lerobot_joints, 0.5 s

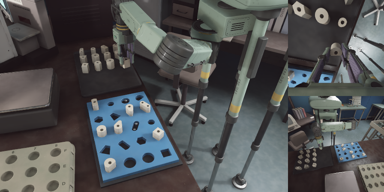R joints -47 111 69 127 61 93 -9, 539 -135 85, 0 -1 -100, -97 -25 0, 32. Torso joints 604. Base. Camera 753 801 659, -23 -73 -64, -95 31 0
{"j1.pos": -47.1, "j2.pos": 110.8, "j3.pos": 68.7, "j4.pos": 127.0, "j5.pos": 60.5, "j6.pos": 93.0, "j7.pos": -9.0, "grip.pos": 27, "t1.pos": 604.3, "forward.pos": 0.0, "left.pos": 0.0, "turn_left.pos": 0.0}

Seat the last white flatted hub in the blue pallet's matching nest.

{"j1.pos": -65.2, "j2.pos": 106.3, "j3.pos": 62.2, "j4.pos": 129.8, "j5.pos": 59.2, "j6.pos": 99.0, "j7.pos": -3.6, "grip.pos": 21, "t1.pos": 604.4, "forward.pos": 0.0, "left.pos": -0.1, "turn_left.pos": 0.0}
